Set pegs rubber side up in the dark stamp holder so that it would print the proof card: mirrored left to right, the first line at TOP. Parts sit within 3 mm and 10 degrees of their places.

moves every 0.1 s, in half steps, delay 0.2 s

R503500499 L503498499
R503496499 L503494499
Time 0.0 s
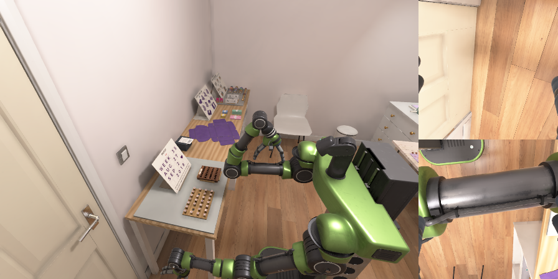C533 R574666457500600500402500522126t500425646i512574647m488574647e528691467 L438816377453588511586548481126t500575645i512426647m488426647e533749356

R503488499e500494500 L502488501e497486501
R503476499e500482500 L500476500e496474500
R503464499e500468500 L500462500e495458502
R503452499e500456500 L503448499e497450501
R503438499e500444500 L503436499e497444501
R503432499e500438500 L503432499e497442501
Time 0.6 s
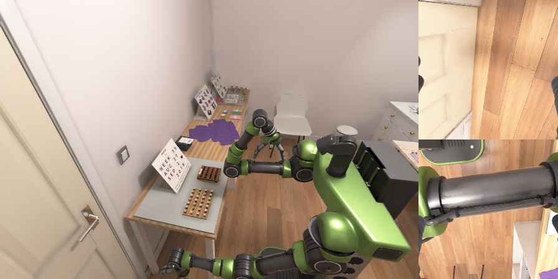C533 R574662457500600500402500522126t500425646i512574647m488574647e528686467 L438811377453588511586548481126t500575645i512426647m488426647e533745356

R503436499e500440500 L502436501e497440501
R502440501e500446500 L500440500e497440501
R502444501e500448500 L500442500e497440501
R502446501e502450501 L501444498e497440501
R503444499e500448500 L503442499e497440501
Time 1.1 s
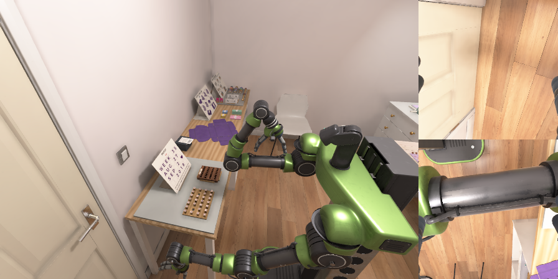C533 R574650457500600500402500522126t500425646i512574647m488574647e528673467 L438800377453588511586548481126t500575645i512426647m488426647e533734356

R503442499e500446500 L503440499e497440501
R503442499e500448500 L503440499e497440501
R503442499e500446500 L502440501e497440501
R503444499e500448500 L502444501e496440500
R503444499e500448500 L502442501e496440500
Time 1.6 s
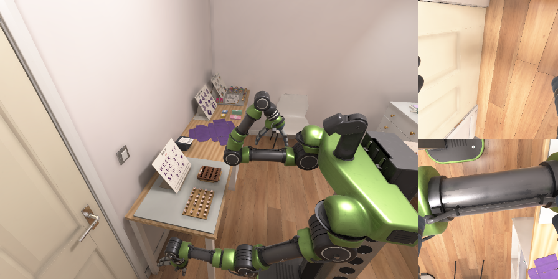C533 R574639457500600500402500522126t500425646i512574647m488574647e528662467 L438789377453588511586548481126t500575645i512426647m488426647e533723355

R503442499e500448500 L503442499e496440500
R503442499e500446500 L501440498e496438500
R503444499e500448500 L503442499e496438500
R503444499e500448500 L503442499e496438500
R503442499e500446500 L503440499e496438500
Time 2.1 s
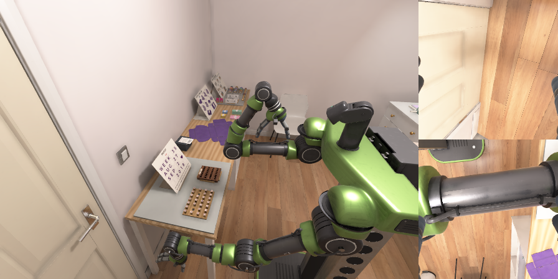C533 R574628457500600500402500522126t500425646i512574647m488574647e528651467 L438778377453588511586548481126t500575645i512426647m488426647e533712355

R503442499e500446500 L503442499e496438500
R503442499e500446500 L500440500e495438502
R503446499e502452501 L502446501e495440502
R503454499e502460501 L502454501e495440502
R503466499e502472501 L503466499e495450502
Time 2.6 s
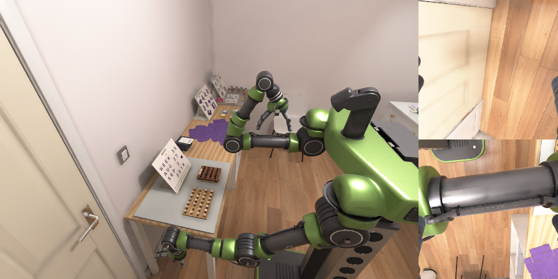C533 R574617457500600500402500522126t500425646i512574647m488574647e528640467 L438767377453588511586548481126t500575645i512426647m488426647e533700355

hold
hold
hold
hold
hold
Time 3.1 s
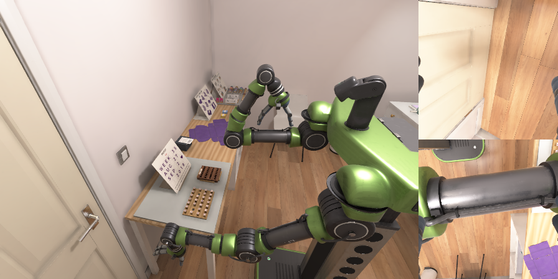C533 R574612457500600500402500522126t500425646i512574647m488574647e528636467 L438762377453588511586548481126t500575645i512426647m488426647e533695356

R504492500e500498500 L503490499e496490500
R504484500e502488501 L503482499e495480502
R503470499e502476501 L502470501e495466502
R503458499e500464500 L502456501e495454502
R503446499e500450500 L502444501e497446501
R503434499e500438500 L503432499e497442501
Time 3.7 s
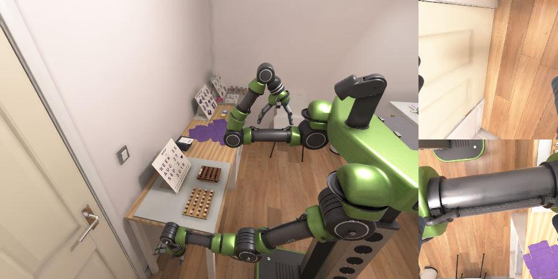C533 R574609457500600500402500522126t500425646i512574647m488574647e528632467 L438759377453588511586548481126t500575645i512426647m488426647e533691356

R503432499e499436502 L503430499e497440501
R503434499e500440500 L503434499e497440501
R503440499e500446500 L503438499e496440500
R503444499e500450500 L503444499e495440502
R503444499e500450500 L503442499e495440502
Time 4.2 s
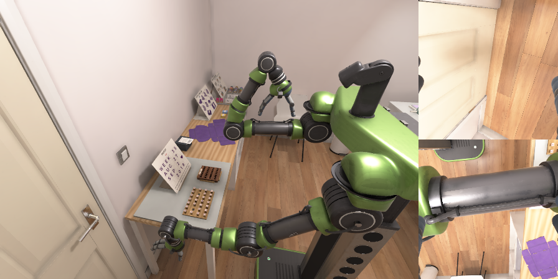C533 R574597457500600500402500522126t500425646i512574647m488574647e528620467 L438747377453588511586548481126t500575645i512426647m488426647e533681355

R504446500e502450501 L503444499e495438502
R504444500e502448501 L503442499e495438502
R504442500e502446501 L503440499e495438502
R503442499e500448500 L503442499e495438502
R503442499e500446500 L502440501e495438502
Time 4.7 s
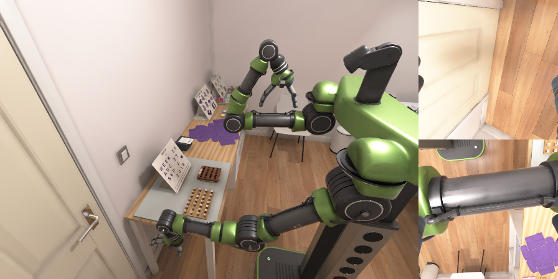C533 R574586457500600500402500522126t500425646i512574647m488574647e528609467 L438736377453588511586548481126t500575645i512426647m488426647e534670355

R503442499e500446500 L502440501e495438502
R503442499e500446500 L502440501e495438502
R503442499e500448500 L503440499e495438502
R503442499e500446500 L503440499e496438500
R503444499e500450500 L503444499e495438502
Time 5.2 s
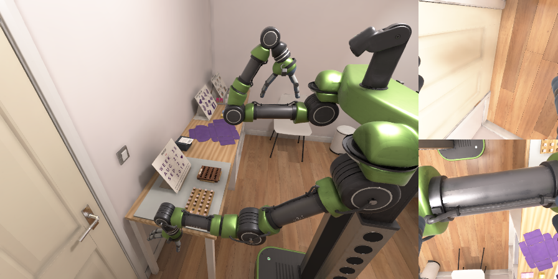C533 R574575457500600500402500522126t500425646i512574647m488574647e528598467 L438724377453588511586548481126t500575645i512426647m488426647e533658356

R503444499e500448500 L503442499e495438502
R503444499e500448500 L503442499e495438502
R503444499e500448500 L503442499e495438502
R504450500e502454501 L503448499e495438502
R504460500e502464501 L503458499e493440501
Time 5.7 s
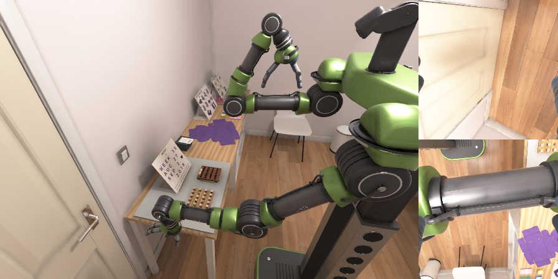C533 R574564457500600500402500522126t500425646i512574647m488574647e528587467 L438713377453588511586548481126t500575645i512426647m488426647e534647355

R504472500 L503472499e493456501
hold
hold
hold
hold
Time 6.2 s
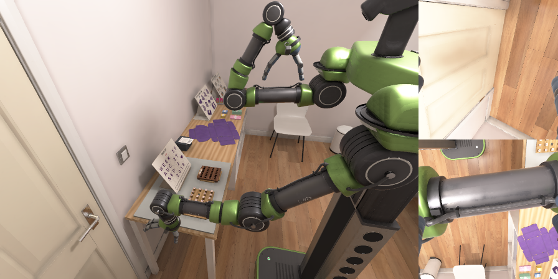C533 R575558457500600500402500522126t500425646i512574647m488574647e528582467 L438707377453588511586548481126t500575645i512426647m488426647e533640356

hold
hold
L506498501499506502500
L512500504497514501500
L519504508495528502500
L528508511493538501500
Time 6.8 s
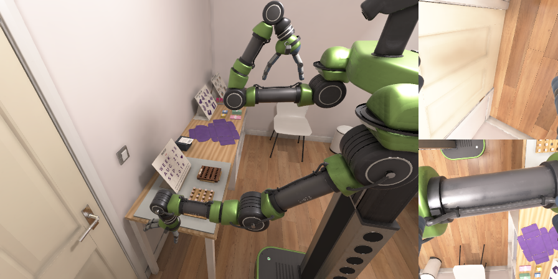C533 R574557457500600500402500522126t500425646i512574647m488574647e528582467 L438707377453588511585548479126t500575645i512426647m488426647e534641356

L536510512491550500500
L544512514488556496500
L550512513487560495500
L555514511488562493500
L557514508486562493500
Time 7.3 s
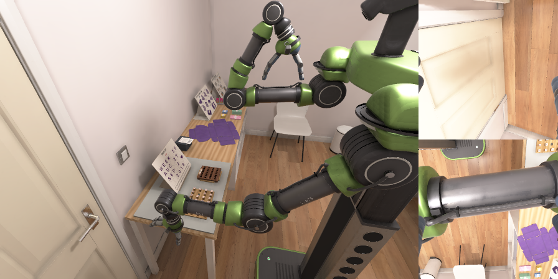C533 R574557457500600500402500522126t500425646i512574647m488574647e528581467 L445709380460589520574545450126t500575645i512426647m488426647e539644356

L559514504487560491500
L561512501485560490500
L564512498484560487500
L567510493484560487500
L569510489483558484500
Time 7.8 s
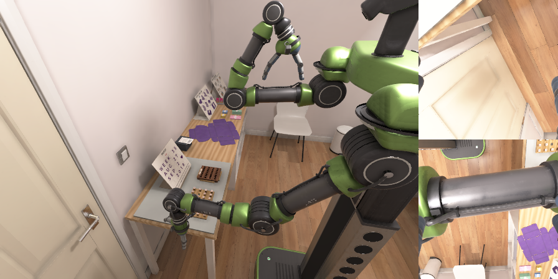C533 R574557457500600500402500522126t500425646i512574647m488574647e528582467 L455712381473593525552536422126t500575645i512426647m488426647e545649357

L569508485483556482500
L570506483483556482500
L570504478482554479500
L570502474482554479500
L570498471480552478500
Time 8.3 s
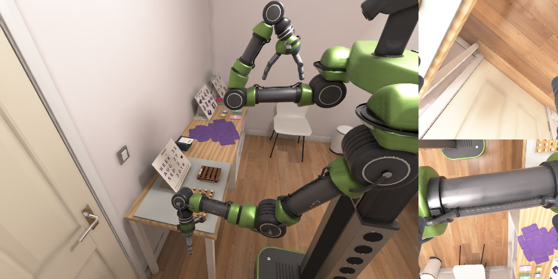C533 R574557457500600500402500522126t500425646i512574647m488574647e528582467 L469714379494597521520522405126t500575645i512426647m488426647e552653356

L571496468481552476500
L571492465479550475500
L570488462480548474500
L571486461478548473500
L570484458479546471500
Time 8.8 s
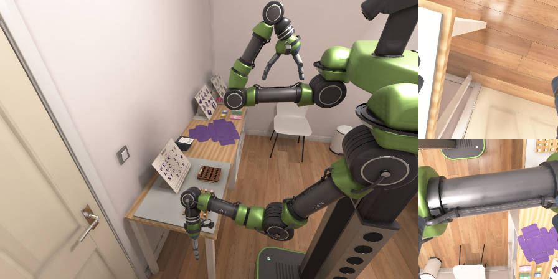C533 R574557457500600500402500522126t500425646i512574647m488574647e528582467 L483714373514599507487509401126t500575645i512426647m488426647e559657356

L565482458479542471500
L557480460480536474500
L545482467484530478500
L533486477488522485500
L521492486
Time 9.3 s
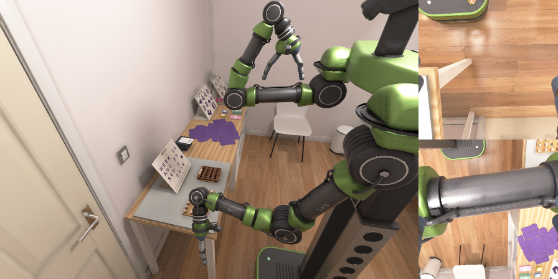C533 R574557457500600500402500522126t500425646i512574647m488574647e528582467 L496711365532594487460501408126t500575645i512426647m488426647e566659354

hold
L504496497499502497500
hold
hold
hold
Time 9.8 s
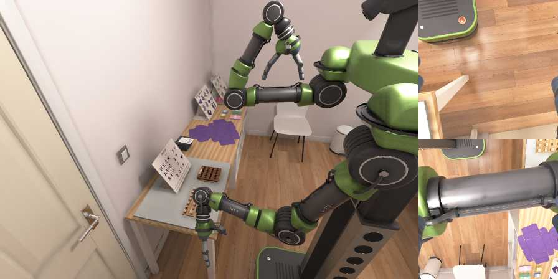C533 R574557458500600500402500522126t500425646i512574647m488574647e528582467 L499709363536591481453500412126t500575645i512426647m488426647e567660354

hold
hold
L503498499
L505498498
hold
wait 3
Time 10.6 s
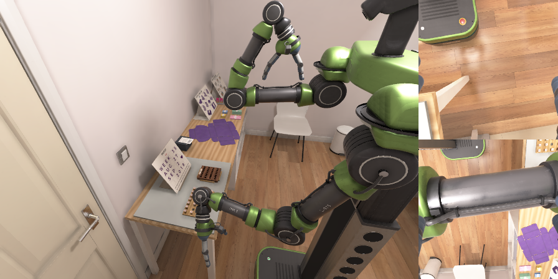C533 R574557458500600500402500522126t500425646i512574647m488574647e528582467 L499709362536591481453500412126t500575645i512426647m488426647e567660354

B501498500
B504492500
B509482500
B514472500
B519462500
B523455500
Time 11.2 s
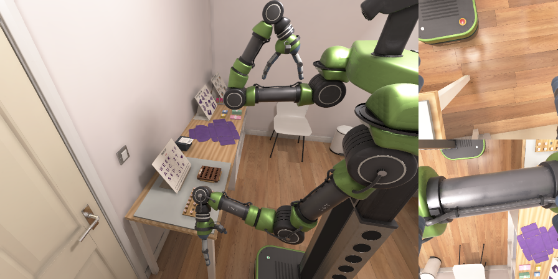C533 R574557460500600501402500522126t500425646i512574647m488574647e527582474 L499709366536591482453501412126t500575645i512426647m488426647e565660361

B526448500
B529443500
B531439500
B532437500
B532437500
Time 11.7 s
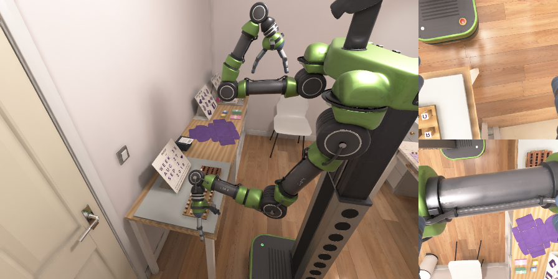C533 R566557490500600500402500522126t500425646i512574647m488574647e519582503 L491709395536591481453500412126t500575645i512426647m488426647e558660390

B531437500
B530440499
B528444499
B526450500
R503498490 B522456500
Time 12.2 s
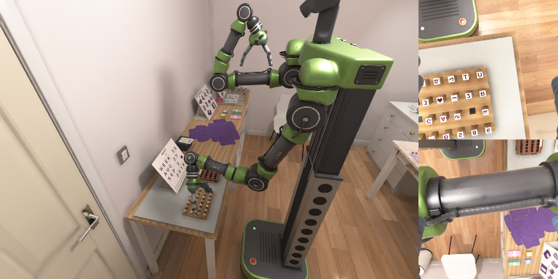C533 R557557529500600500402500522126t500425646i512574647m488574647e511582538 L482709434536591481453500412126t500575645i512426647m488426647e549660425

B518464500
B513473500
B508483500
hold
hold
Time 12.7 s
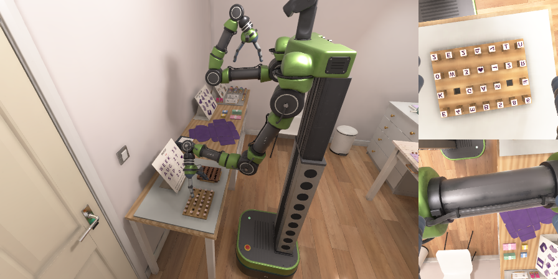C533 R552558547500600500402500522126t500425646i512574647m488574647e506581555 L477709452536591481453500412126t500575645i512426647m488426647e545660443

hold
hold
hold
hold
hold
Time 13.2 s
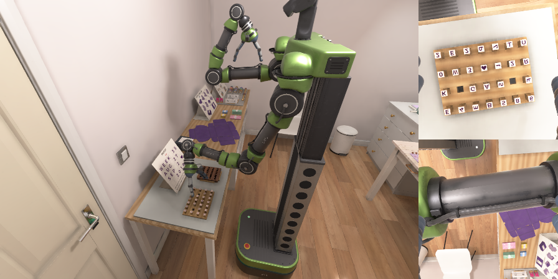C533 R553557546500600500402500522126t500425646i512574647m488574647e506582556 L478709451536591481453501412126t500575645i512426647m488426647e545660443

hold
hold
hold
hold
hold
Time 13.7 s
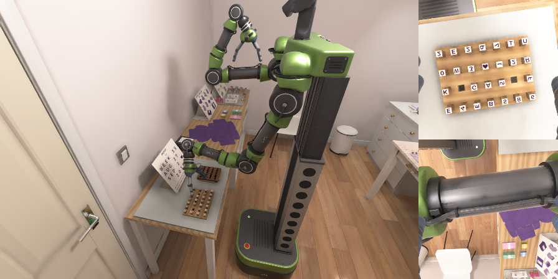C533 R552557547500600500403500522126t500425646i512574647m488574647e506582556 L477709452536591481453500412126t500575645i512426647m488426647e545660443

hold
hold
Lt500497499i500503500m500503500
Lt500485504i500515504m500515504
Lt500473506i500519505m500519505
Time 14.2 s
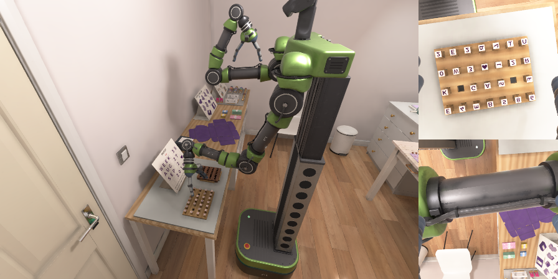C533 R552557547500600500402500522126t500425646i512574647m488574647e506582556 L477709452536591481453500412126t500574645i512427647m488427647e545660443

Lt500473505i500519504m500519504
Lt500472502i500519503m500519503
Lt500472499i500519501m500519501
Lt500477497i500519500m500519500
Lt500483496i500519499m500519499
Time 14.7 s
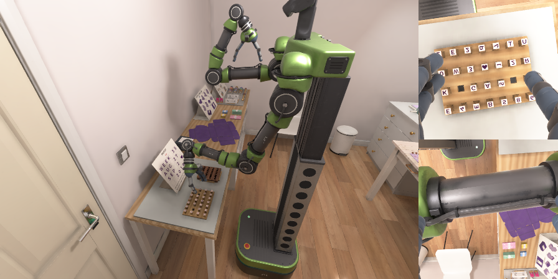C533 R552557547500600500402500522126t500425646i512574647m488574647e506582556 L477709452536591481453500412070t500539651i512452652m488452652e545660443

Lt500489496i500519498m500519498
Lt500494497i500515497m500518497
Li500511497m500518496
Li500507497m500518495
Li500505497m500517493
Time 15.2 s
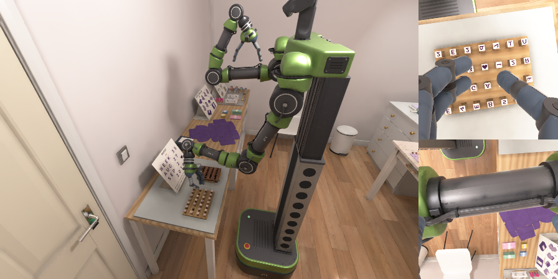C533 R552557547500600500402500522126t500425646i512574647m488574647e506582556 L477709452536591481453500412017t500516646i512480649m488483649e545660443

Li500503498m500515493
L503498499502498505500m500507497
L503492499508490527500m500506497
L503486499517480550500m500504497
L499482502523460555500
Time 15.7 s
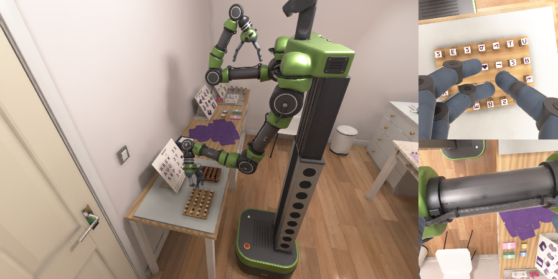C533 R552557547500600500402500522126t500425646i512574647m488574647e506582556 L477709452535592482454500411005t500516646i512485646m488501642e546660443

L495482502528444549500m500502498
L489486503531432539500m500502498
L486492504533430536500m500502498
L486496506534428534500m500502498
L487498507535428532500m500502498
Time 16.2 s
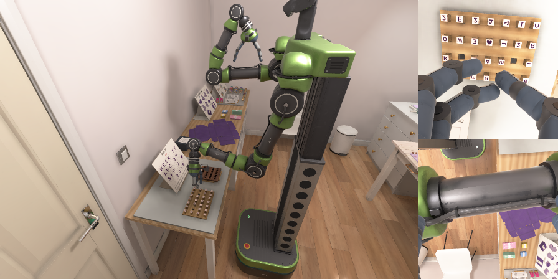C533 R553557547500600500402500522126t500425646i512574647m488574647e506582556 L476707453506600503483504402003t500516646i512485646m488506638e556663438

L490498506534426529500
L492498507534426529500m500501498
L491498509533426527500m500501498
L490500510531426523500m500502498
L490500510530426520500m500502498
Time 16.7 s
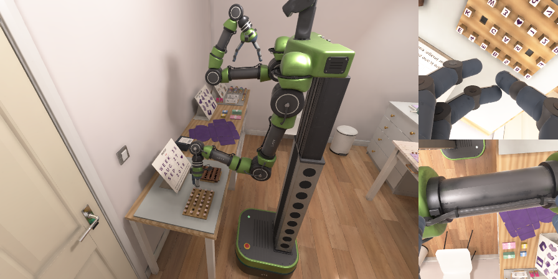C533 R552557547500600500402500522126t500425646i512574647m488574647e506582556 L472706455478595521528527408003t500516646i512485646m488507636e562665434

L490500510527424517500m500502498
L489500512527424512500m500502498
L489500512525424509500m500502498
L490500515524424506500m500502498
L490506515521422502500m500502498
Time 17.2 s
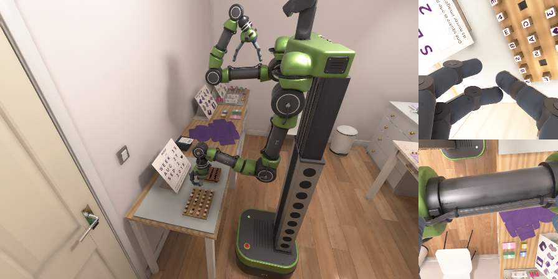C533 R552557547500600500402500522126t500425646i512574647m488574647e506582556 L469706457454586521563548439002t500516646i512485646m488508635e566665433

L489530517517422498500m500502498
L486562518515422490500m500502498
L484608517509422482500m500502498
L484640517507424479500m500502498
L487642516502434479500m500502498
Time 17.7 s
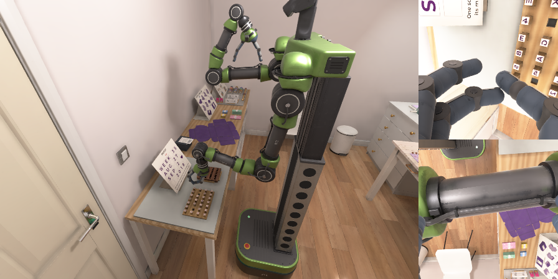C533 R552557547500600500402500522126t500425646i512574647m488574647e506582556 L466712460447585505584553486002t500516646i512485646m488509633e562664435

L493622512501450480500m500502498
L499578506500470487500m500502498
Lm500502498
L503512499m500502498
L503502499500498500500m500502498
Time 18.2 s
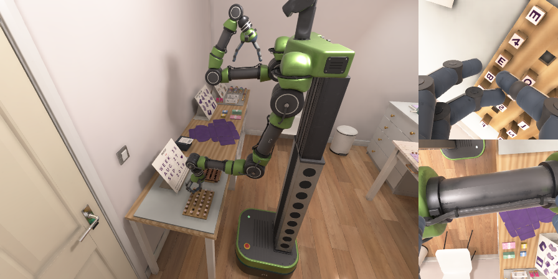C533 R552557547500600500402500522126t500425646i512574647m488574647e506582556 L464736463460591489589541519002t500516646i512485646m488510632e551662438

Lm500502498
Lm500502498
Lm500502498
Lm500502498
Lm500502498
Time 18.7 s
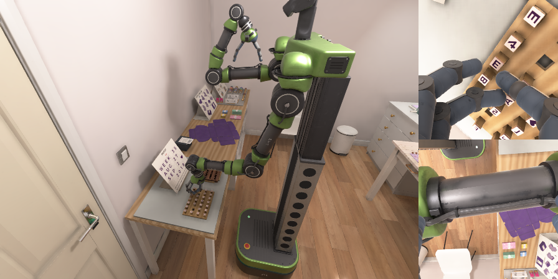C533 R552557547500600500402500522126t500425646i512574647m488574647e506582556 L464737463461591488589541520001t500516646i512485646m488510631e551662438

L498502499498500487500m500502498
L496508500491500466500
L490514502483500446500m500501498
L489516503483500446500
L495518502487500461500
